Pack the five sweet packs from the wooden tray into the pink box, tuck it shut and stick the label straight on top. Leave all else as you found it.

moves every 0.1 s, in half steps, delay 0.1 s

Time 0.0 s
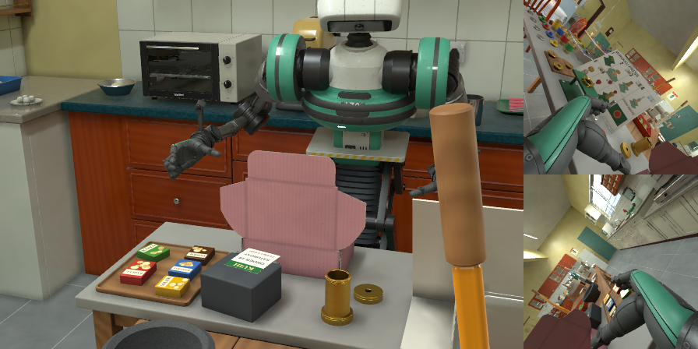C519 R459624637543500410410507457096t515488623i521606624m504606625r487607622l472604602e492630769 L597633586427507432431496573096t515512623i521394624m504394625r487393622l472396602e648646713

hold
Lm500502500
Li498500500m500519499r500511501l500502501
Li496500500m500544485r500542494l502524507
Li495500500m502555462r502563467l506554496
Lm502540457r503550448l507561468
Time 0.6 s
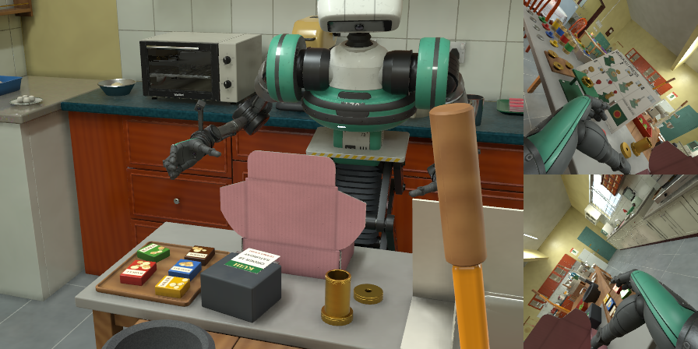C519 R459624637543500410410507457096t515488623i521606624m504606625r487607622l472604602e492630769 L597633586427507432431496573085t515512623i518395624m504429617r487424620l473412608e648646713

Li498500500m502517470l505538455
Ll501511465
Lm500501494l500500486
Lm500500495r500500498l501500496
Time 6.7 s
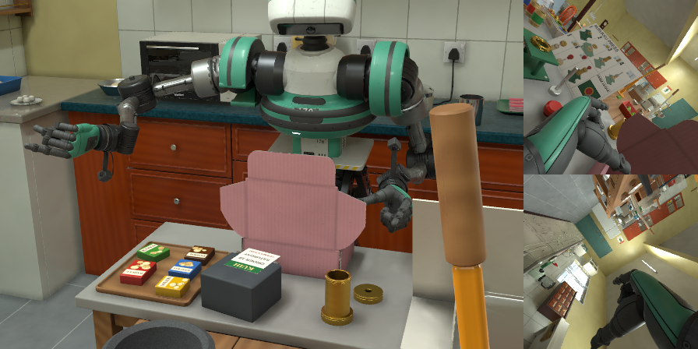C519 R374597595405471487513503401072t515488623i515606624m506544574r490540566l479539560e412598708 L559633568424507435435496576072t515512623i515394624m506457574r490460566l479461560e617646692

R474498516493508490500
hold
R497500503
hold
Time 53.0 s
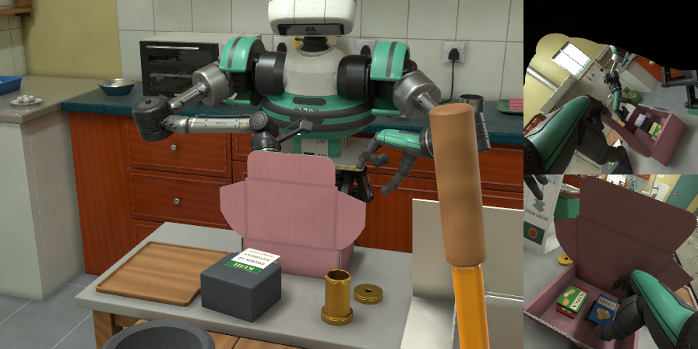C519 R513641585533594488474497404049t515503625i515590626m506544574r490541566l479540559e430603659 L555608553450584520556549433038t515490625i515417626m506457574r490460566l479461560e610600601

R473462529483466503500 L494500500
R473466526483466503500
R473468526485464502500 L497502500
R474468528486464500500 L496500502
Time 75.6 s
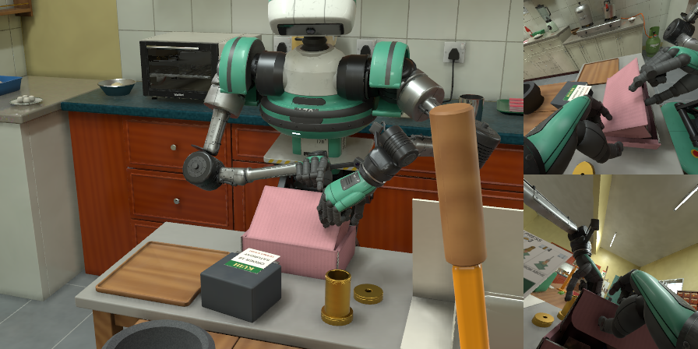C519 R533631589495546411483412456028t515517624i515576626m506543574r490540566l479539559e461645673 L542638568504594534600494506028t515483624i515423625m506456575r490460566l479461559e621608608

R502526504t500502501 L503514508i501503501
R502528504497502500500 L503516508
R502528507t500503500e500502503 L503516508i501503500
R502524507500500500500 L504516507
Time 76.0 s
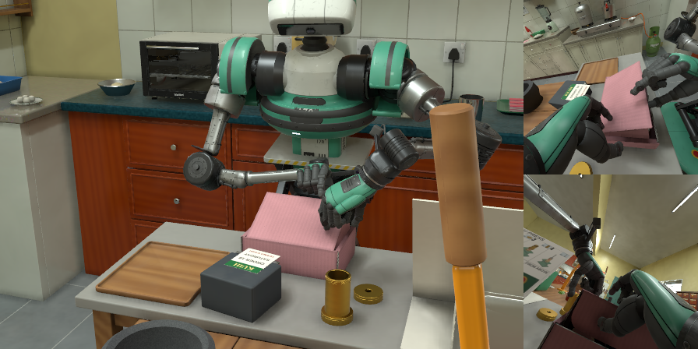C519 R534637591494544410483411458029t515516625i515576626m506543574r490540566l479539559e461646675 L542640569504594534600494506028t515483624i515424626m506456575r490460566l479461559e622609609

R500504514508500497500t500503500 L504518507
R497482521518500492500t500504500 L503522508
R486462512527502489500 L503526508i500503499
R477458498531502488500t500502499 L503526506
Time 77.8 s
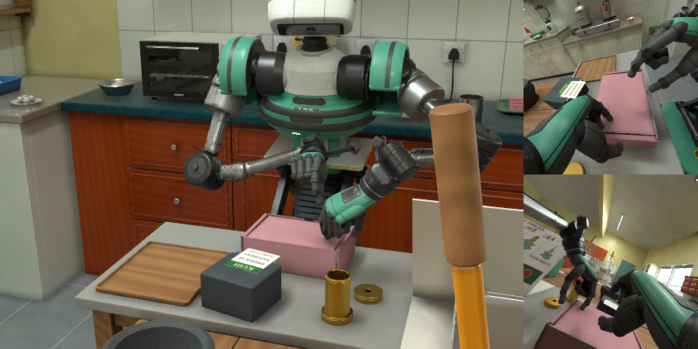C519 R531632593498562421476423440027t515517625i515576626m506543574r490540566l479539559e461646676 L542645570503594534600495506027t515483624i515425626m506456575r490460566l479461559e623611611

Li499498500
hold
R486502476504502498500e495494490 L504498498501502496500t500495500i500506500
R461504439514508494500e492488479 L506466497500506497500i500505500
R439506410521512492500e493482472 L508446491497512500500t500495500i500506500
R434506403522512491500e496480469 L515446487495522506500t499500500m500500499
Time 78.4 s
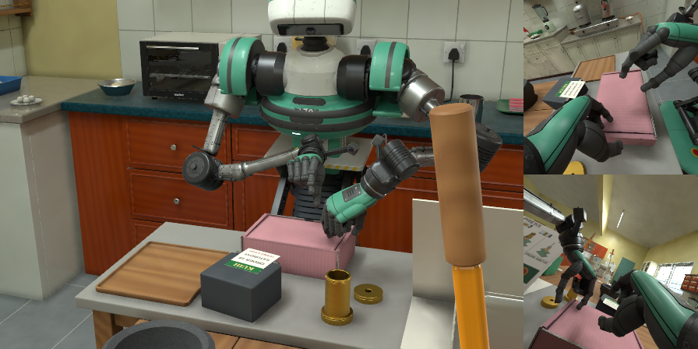C519 R528632588498565424473426438027t515517625i515576626m506543574r490540566l479539559e461645674 L543643570504594534600494504022t515480624i515428626m506456575r490460566l479461559e623610610

R433506405522512491500e497480465 L521462484493530507500t500496499i500506499r500500499l500500499
R433504405521512489500e501478460 L522470482493532507500t500499500i500501500r499500500l499500500
R434506403521512489500e504474457 L516478485495524506500t500498500i500502500
R434510403519512491500 L508490491497512503500i500498500r500500501l500500501
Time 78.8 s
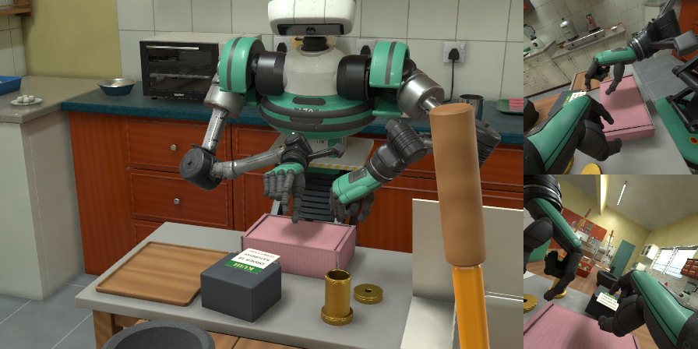C519 R513634568496576435463439430027t515517625i515576626m506543574r490540566l479539559e460641667 L547634567505596528599499485017t515476624i515433625m506457574r490460565l479461559e621607607

R443520417517508494500
R458536439510504495500
R476538464504502498500
R490524485
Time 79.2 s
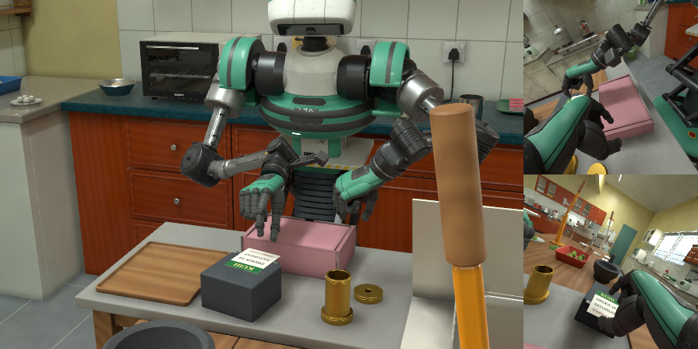C519 R501640551497584445455450426027t515517625i515576626m506543574r490540566l479539559e462637660 L548633565506596527598500480017t515476624i515431625m506457574r490460566l479461560e620607607

R498508496
hold
R500500500
hold
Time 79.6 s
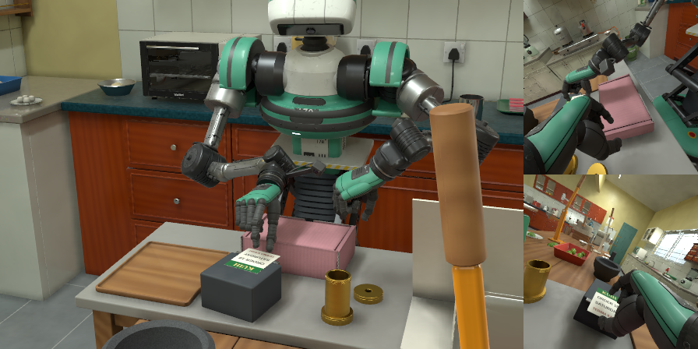C519 R500642549497584445455450426027t515517625i515576626m506543574r490540566l479539559e462637660 L548633565506596527598500480017t515476624i515431625m506457574r490460566l479461560e620606607

hold
hold
hold
R500500503
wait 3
R500510506t500506500i500494500
R502520510500502500500
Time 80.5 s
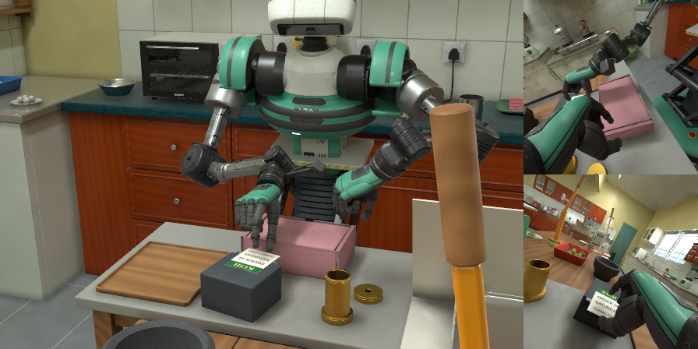C519 R500642550497584445455450426027t515518625i515576626m506543574r490540566l479539559e462637660 L548633565506596527598500480017t515476624i515431625m506457574r490460566l479461560e620606607

R500522506t500506500i500494500
R497516497t500505500i500494500
R491508489t500505500i500494500
R491504486t500505500i500494500e494492492
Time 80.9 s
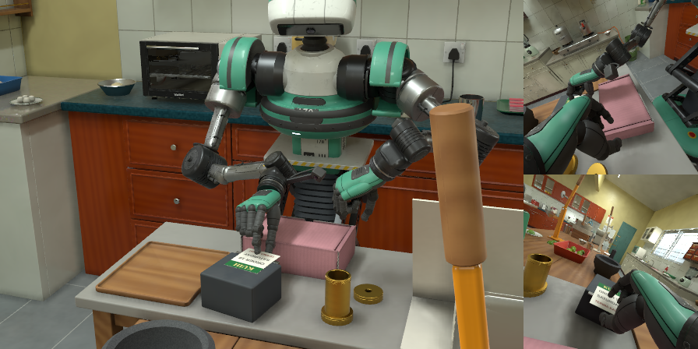C519 R500646550496584445454450426016t515525625i515568626m506543574r490540566l479539559e462638661 L548633566506596527598500480017t515476624i515431625m506457574r490460566l479461560e620607607

R494498489t500506500i500494500
R497494494t499505500i500494500
R499492499t500506500i501494500
R500492500t500506500i501494500
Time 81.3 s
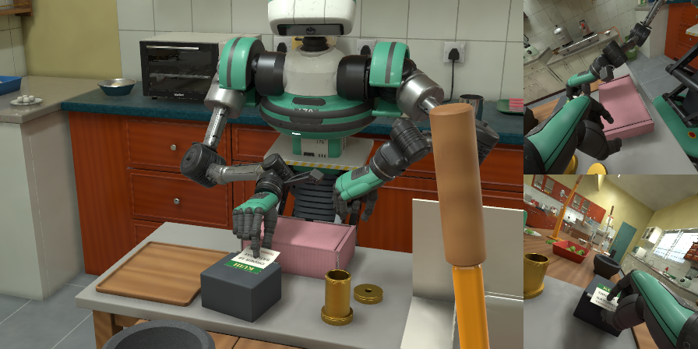C519 R499646548496584445454450427007t515531625i515562626m506543574r490540566l479539559e462637660 L548633565506596527598500480017t515476624i515431625m506457574r490460566l479461560e620607607

R500492500t500506500i501494500
R500492500t500506500i501494500
R499492501t500506499i501494499
R499494501t500504499
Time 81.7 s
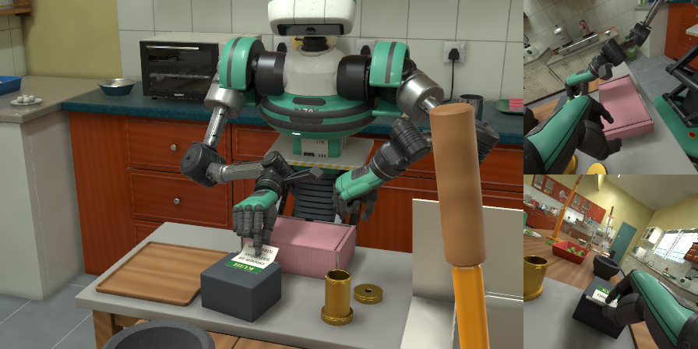C519 R499644548496584445454450426000t515538625i517555626m506543574r490540566l479539559e462636660 L548633565506596527598500480017t515476624i515431625m506457574r490460566l479461560e620607607

R500494500t500510496i501489496m500500498r500500499l500500499
R501496501t502517493i503482492m500500497r500500497l500500497
Rt502522491i504477490m500500497
Rt502520492m500500497r500500497l501500497
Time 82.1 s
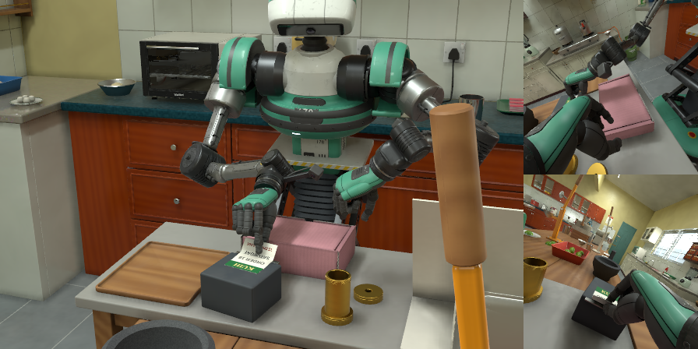C519 R499643548496584445454450427000t515541624i516552626m506543573r490540565l479539558e462636660 L548633565506596527598500480017t515476624i515431625m506457574r490460566l479461560e620607607

R500498503m500500497r500500497l501501498
R500494500m500500497l501501498
R497480494494500503500t503520491m500500497r500500497l500500498
R494464489488500508500
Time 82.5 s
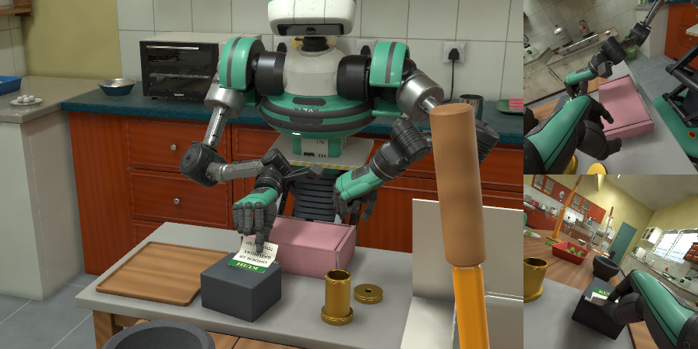C519 R499642548496583445454450427000t515541624i517551625m506543568r490540561l479540555e462636659 L548633566506596527598500480017t515476624i515431625m506457574r490460566l479461560e620607607

R491452486481500512500m500500497r500501497l500500498
R491444489478500512500
R503446506475500512500m500500497l500501498
R518452530472500509500m500501498r499501498e489506515
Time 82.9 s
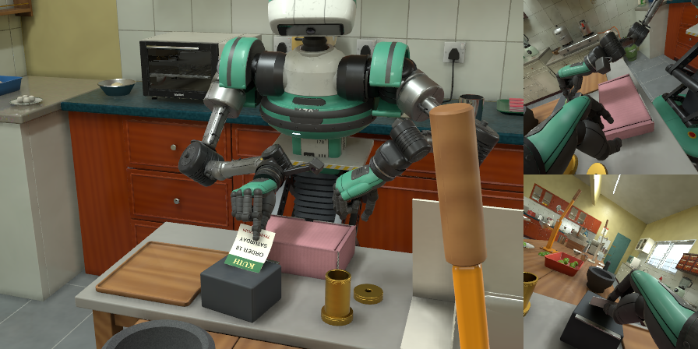C519 R497632545490575434459437434000t515542624i517551625m506543565r490541558l479540552e460635659 L548633565506596527598500480017t515476624i515431625m506457574r490460566l479461560e620607607

R537472560473500505500e493520529
R548490580476500499500e499530540 L496500502
R556500590479500497500m500501499r500502499l500501499e504534545 L472506498
R557502591480498498500e507530542 L447510495
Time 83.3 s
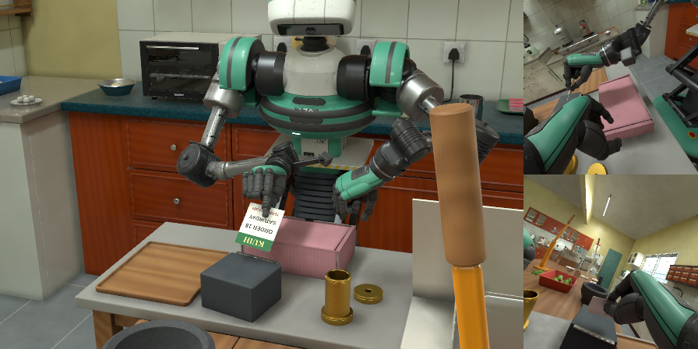C519 R503627556488563423461425446000t515542624i517551625m506544563r490542556l478541551e459638664 L548633566506596527598500480017t515476624i515431625m506457574r490460566l479461560e619607606

R556502590481498496500e511528541 L433514492
R554504589481500496500e514528538 L432514494
R551514583481500496500e514524535 L435512494
R545524572484500496500 L442512495
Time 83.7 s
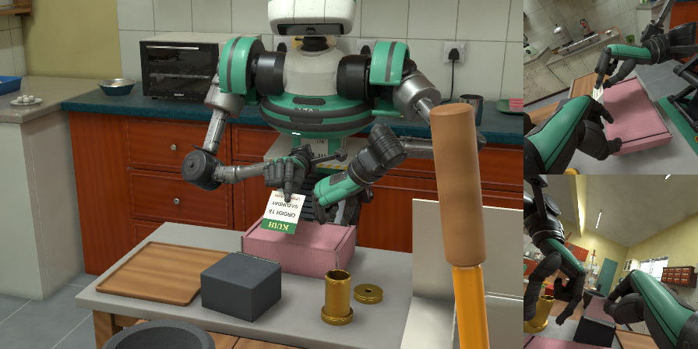C519 R515626574490551415460419456000t515542624i517551625m506545563r490543555l478542550e461644672 L535636564506596527598500480017t515476624i515431625m506457574r490460566l479461560e610608603

R528520543490500499500 L460506496
R512510517 L482504499
R503504503t503520492
hold
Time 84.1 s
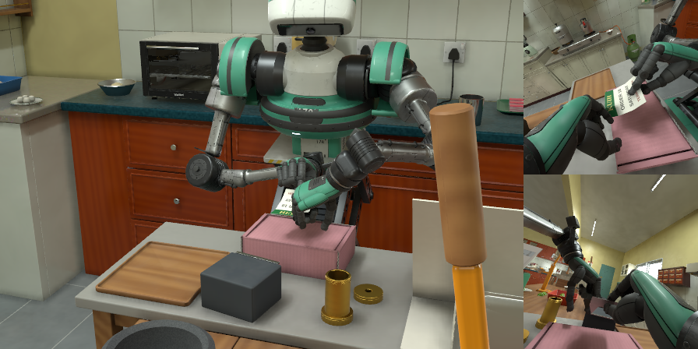C519 R521630584490544411459416463000t515542624i517551626m506545563r490543555l478542550e463647677 L527638564506596527598500480017t515476624i515431625m506457574r490460566l479461560e603608601

hold
L500498500
hold
R503498506 L501496496
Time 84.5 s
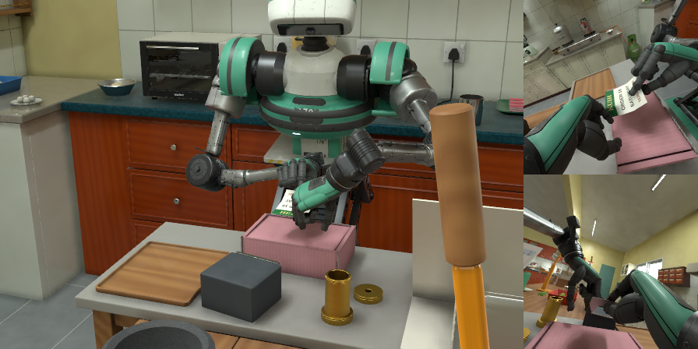C519 R522630584490545411459417463000t515542624i517551625m506545563r490543555l478542550e463647677 L527638564506596527598500480017t515476624i515431625m506457574r490460566l479461560e603608601

R503498511 L504496493
R505500513 L504496493
R503500511 L503496494
R503500508 L501496496
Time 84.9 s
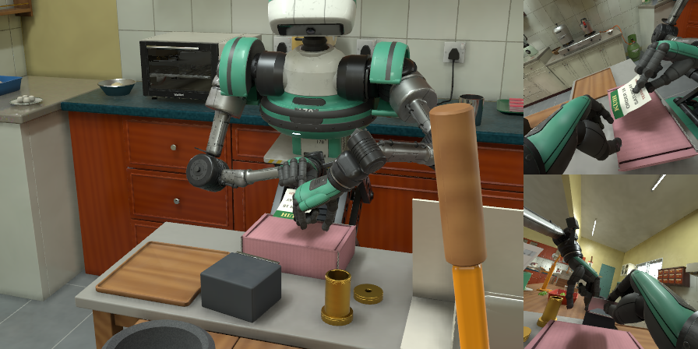C519 R522630585490545411459417463000t515542624i517551625m506545563r490543555l478542550e463648678 L527637562506596527598500480017t515476624i515431625m506457574r490460566l479461560e603608601

R503500506 L501496496
L501498499
hold
hold
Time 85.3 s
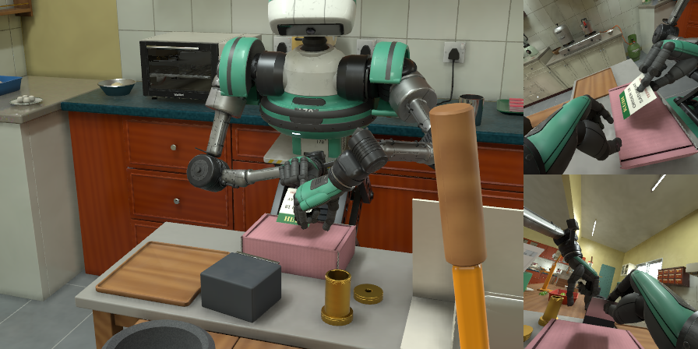C519 R523630587491545411459417463000t515542624i517551625m506545563r490543555l478542550e464648678 L527637561506596527598500480017t515476624i515431625m506457574r490460566l479461560e602607601

R497516494500492500500 L489504512
R495532490501486501500 L480510522
R494534492 L474512528
R497528497501496501500 L477512528
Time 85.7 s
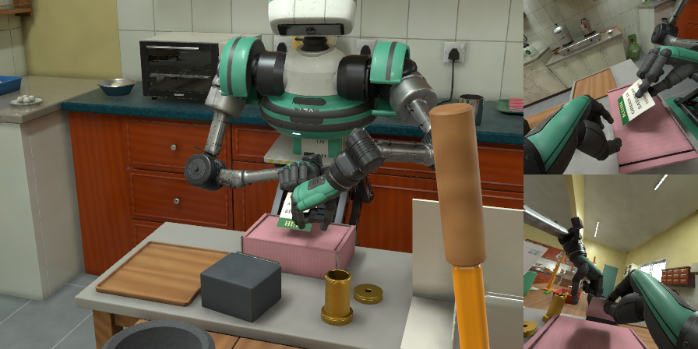C519 R522634585495545411462417460000t515542624i517551625m506545563r490543555l478542550e460647680 L525638564506596527598500480017t515476624i515431625m506457574r490460566l479461560e602609601

R502526504 L477512528e503506503
R505528510 L477512528
R505528513e497500506 L475510526
R505528510 L478512526
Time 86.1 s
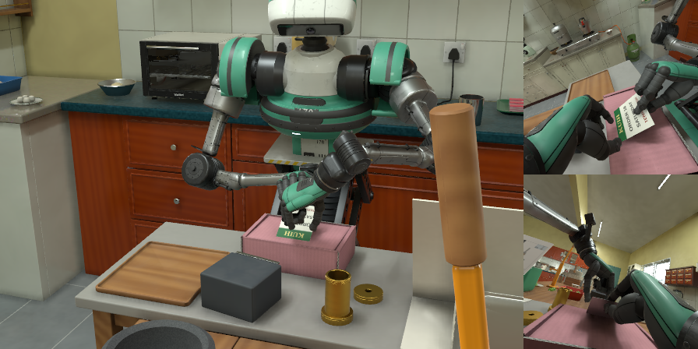C519 R523640586496546411463417459000t515542624i517551625m506545563r490543555l478542550e460648681 L520641570506596527598500480017t515476624i515431625m506457574r490460566l479461560e602610602

R502518504 L486516517
L496524510
L502528504
L503526503
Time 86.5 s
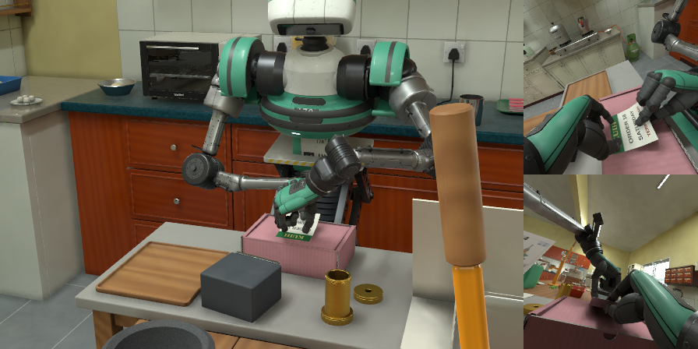C519 R523643587496545411463417459000t515542624i517551625m506545563r490543555l478542550e460648682 L518644573506596527598500480017t515476624i515431625m506457574r490460566l479461560e602612603

R500498500 L501516501
hold
hold
R499498499t502510497i502489496 L503514503i499498501
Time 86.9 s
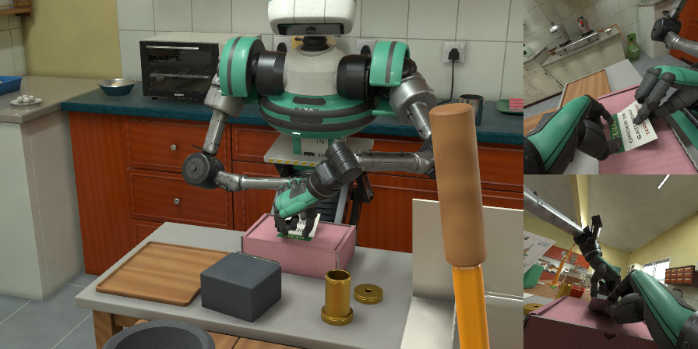C519 R523643587496546411463417459000t515542624i517551625m506545563r490543555l478542550e460648682 L518646574505596527598500480016t516476624i516432625m506457574r490460566l479461560e603613603

R499496499t500499500i500499500 L503514506
R498496496i500501500 L504516507t499500501
R498494496t500499500i500502500 L505514510t499500501i499497501
R497494497t500498500i499503500 L505500513
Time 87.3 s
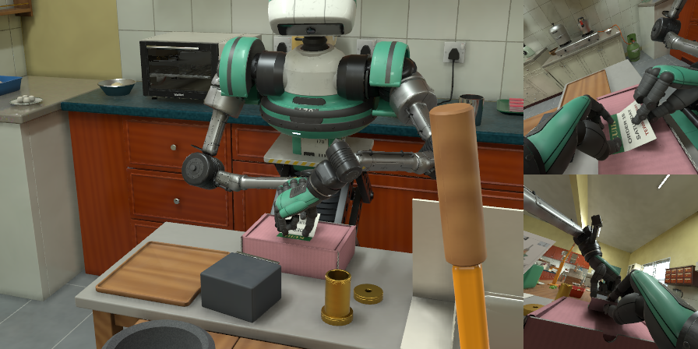C519 R523643587496546411463417459000t514540624i517551626m506545563r490543555l478542550e460648681 L518646574505596527598501480016t515475624i515432625m506457574r490460566l479461560e603613604

R496494496t500498499i499504500 L506488517i500498500
R496494496t500492500i498514500m500499504r500498504l500499503 L511480524
R497494497t500487499i497523499m500498507 L512482531t501500500i500501500
R499494499t500486500i499513499m500498507r500498507l501498506 L511500527i500501500
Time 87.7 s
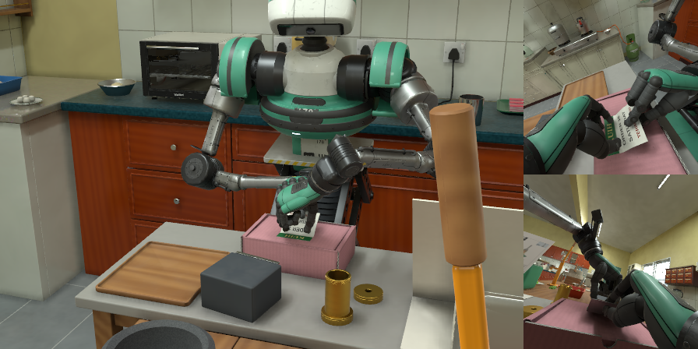C519 R522642586496546411463417459000t515536624i516554626m506545563r490543556l478542551e459648681 L519644577506596527598500480018t514476625i515429626m506457574r490460566l479461560e606613604

R499494499t501489499i500504499m500500504r500500504l501499503 L505516515
Ri500497500m500501504r500500504 L502524504
Rt502498500l500500502 L501526501t500500499
Rt502502500r500500502 L501520501
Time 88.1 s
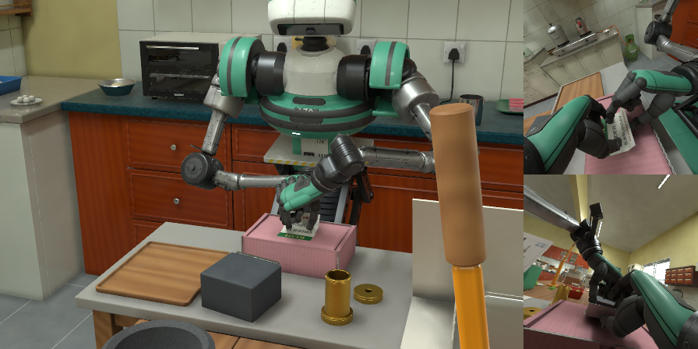C519 R522641586496546411463417459021t514519624i515567625m507543571r490541563l479540556e459647681 L520645581505596527598500480017t516476625i515430626m506457574r490460566l479461560e609615606

Rt503506500m500500502r500500502 L502516504
R503496506t503508500l500500502
R505492513t503510500r500499501 L504516504
R506490517t504511499r500499501 Lt498499500
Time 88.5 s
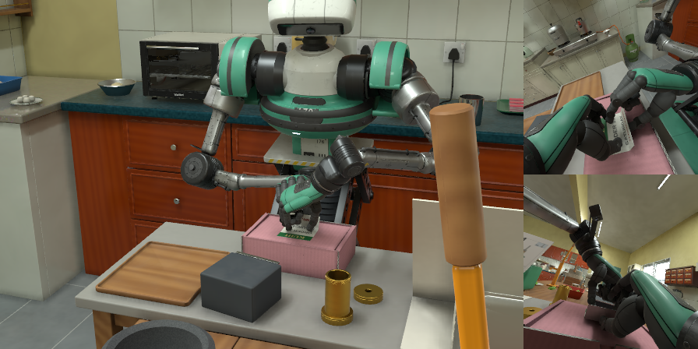C519 R522641586496546411463417459022t513518624i515566625m507544574r490541565l478540558e459647681 L520646581505596527598500480018t516476624i515431626m506457574r490460566l479461560e609615606

R508488518t504513499
R506488514t504514498l501499500 Lt496499501
Rt504515498
Rt505516497 Lt495499500
